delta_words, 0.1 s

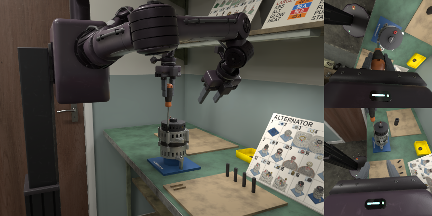R 159 128 920, -28 71 65, 92 0 40, 50. L 27 141 1182, 0 100 0, 73 0 68, 32. Base. Camera 494, 0 17 99, 100 0 0

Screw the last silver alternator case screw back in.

R right 0 L down 8 tipaway 0 close 8 B500500500
